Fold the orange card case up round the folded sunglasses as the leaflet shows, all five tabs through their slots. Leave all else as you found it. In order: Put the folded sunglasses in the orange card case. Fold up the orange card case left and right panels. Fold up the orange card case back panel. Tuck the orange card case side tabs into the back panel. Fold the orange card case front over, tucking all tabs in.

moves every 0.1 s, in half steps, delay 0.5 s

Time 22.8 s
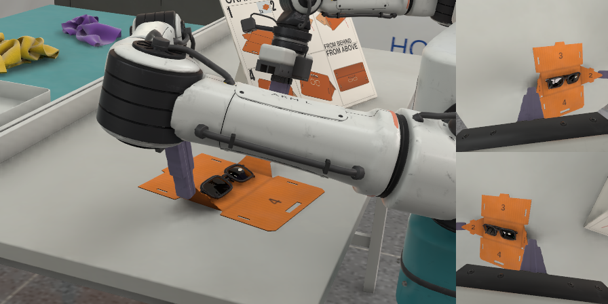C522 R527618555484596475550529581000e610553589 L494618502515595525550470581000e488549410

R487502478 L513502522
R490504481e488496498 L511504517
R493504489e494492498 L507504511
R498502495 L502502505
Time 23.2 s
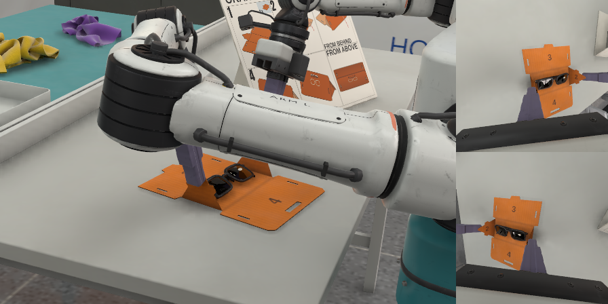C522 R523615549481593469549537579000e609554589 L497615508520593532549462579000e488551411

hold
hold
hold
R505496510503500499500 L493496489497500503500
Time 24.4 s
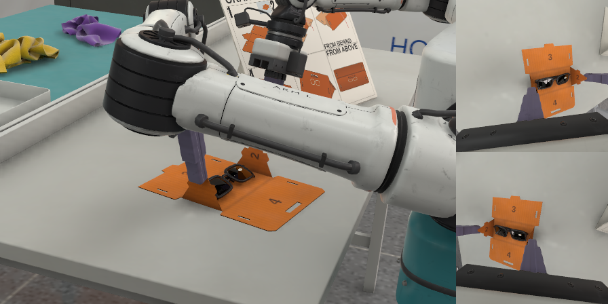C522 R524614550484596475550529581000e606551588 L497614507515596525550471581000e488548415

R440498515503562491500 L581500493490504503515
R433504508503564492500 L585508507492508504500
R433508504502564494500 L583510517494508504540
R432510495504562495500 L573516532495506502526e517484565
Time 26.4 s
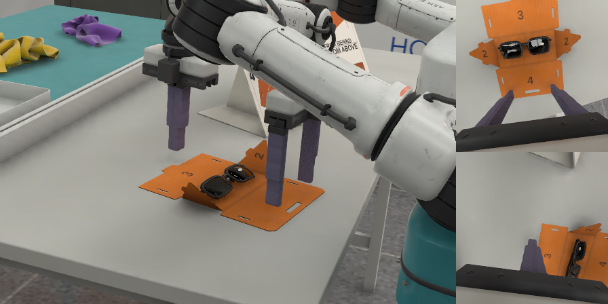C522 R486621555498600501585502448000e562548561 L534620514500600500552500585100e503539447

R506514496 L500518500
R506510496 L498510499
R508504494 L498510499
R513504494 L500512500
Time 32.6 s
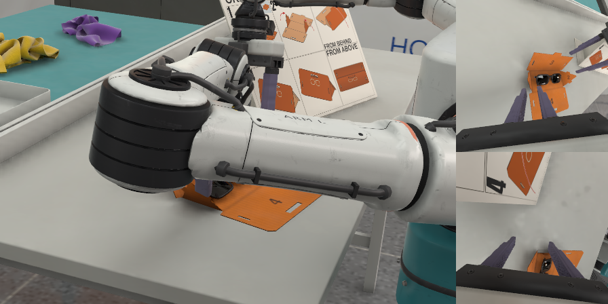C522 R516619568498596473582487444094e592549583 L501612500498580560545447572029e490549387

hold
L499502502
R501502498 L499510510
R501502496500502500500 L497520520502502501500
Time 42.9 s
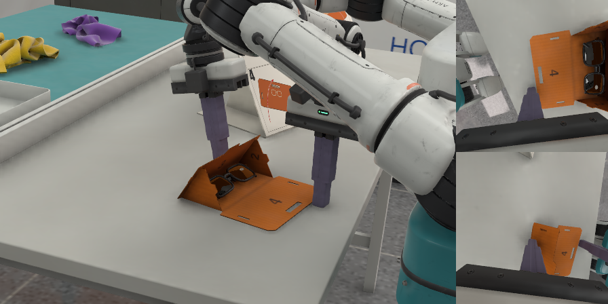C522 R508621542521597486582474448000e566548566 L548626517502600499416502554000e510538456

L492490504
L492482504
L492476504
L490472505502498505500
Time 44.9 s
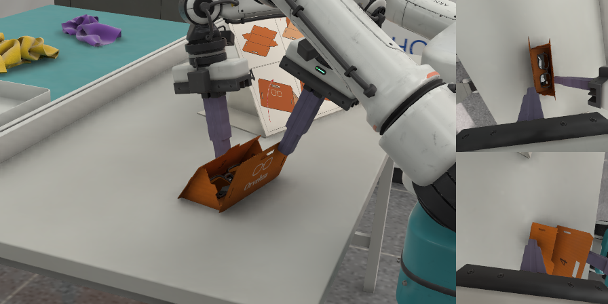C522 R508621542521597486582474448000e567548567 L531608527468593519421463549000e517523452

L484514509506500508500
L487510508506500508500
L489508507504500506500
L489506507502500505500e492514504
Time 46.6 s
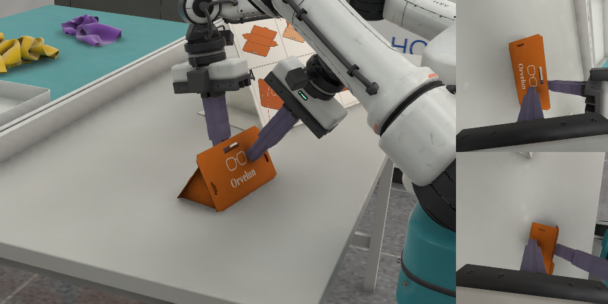C522 R508621542521597486582474448000e567548566 L519614535451582531431442544000e518526456

R529440568509500512540 L519450428482500472540
R529444563509500512540 L514454431482500472540
R527452556507500511540 L513460439483500475540
R518466538504500506539 L510470455488500481535
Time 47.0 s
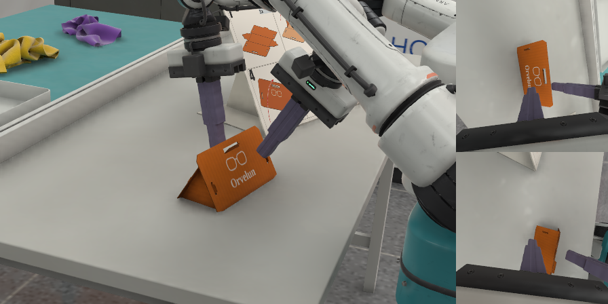C522 R506615549519597488582478448000e566546565 L524609528458587527427450546000e516524453

R511480523501500503500 L506482472493500489500
R504490512502500501500 L502492488
hold
L500500500498500499500
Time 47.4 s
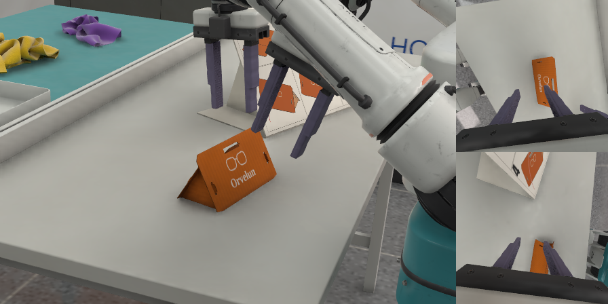C522 R512602563509599494584489447071e579538573 L527599514476596516419471551075e509521440

hold
hold
hold
hold
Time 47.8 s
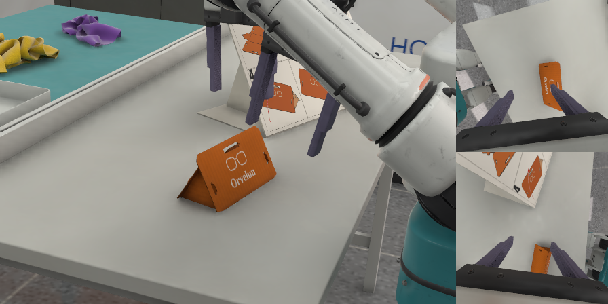C522 R514598568507600495584492447100e584536576 L529595508482598512417479552100e506521434

hold
hold
hold
hold
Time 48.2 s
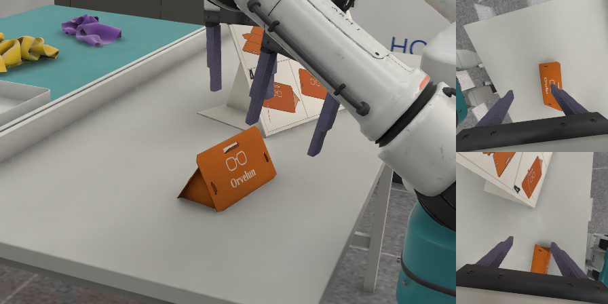C522 R514598568507600495584491447100e584536576 L529595508483598511417479553100e506521435

hold
hold
hold
hold
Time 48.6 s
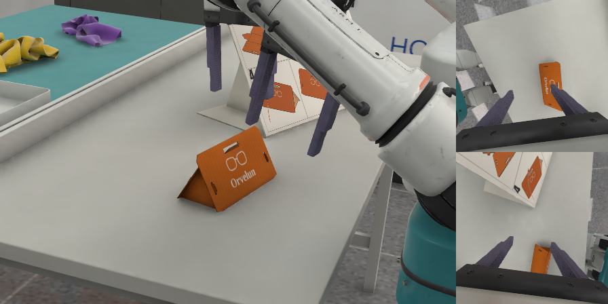C522 R514598568507600495584491447100e584536576 L528595508483598511417479552100e506521435

hold
hold
hold
hold
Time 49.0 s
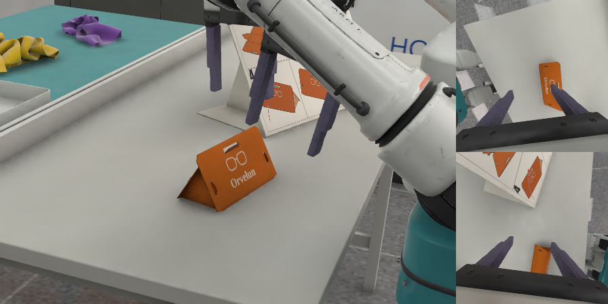C522 R514598568507600495584491447100e584536576 L528595508483598511417479552100e506521435

done
